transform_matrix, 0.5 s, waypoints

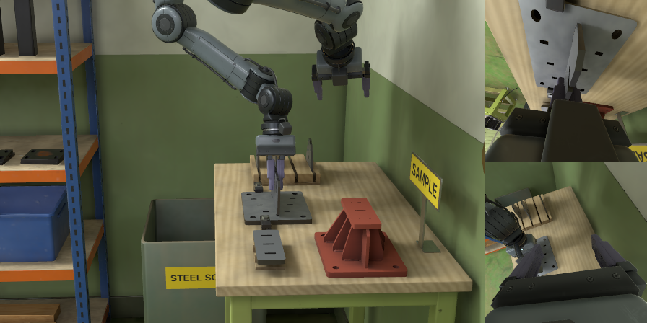R 466 -79 312, 23 64 -74, 97 -23 10, 94. L 323 -14 65, -1 -35 -94, 100 0 -1, 10. Base. Camera 171 -1547 594, 4 96 -29, 100 -5 0
right matrix: 0.106 0.969 0.225 0.466 0.735 -0.229 0.639 -0.079 0.670 0.098 -0.736 0.312; gripper: 0.094
left matrix: -0.003 1.000 -0.009 0.323 0.937 0.000 -0.348 -0.014 -0.348 -0.009 -0.937 0.065; gripper: 0.010
base: 0.000 0.000 0.000

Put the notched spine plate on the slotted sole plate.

right matrix: 0.105 0.969 0.225 0.467 0.735 -0.229 0.639 -0.079 0.670 0.098 -0.736 0.312
left matrix: -0.002 1.000 -0.003 0.323 0.938 0.001 -0.348 -0.014 -0.348 -0.003 -0.938 0.061; gripper: 0.000
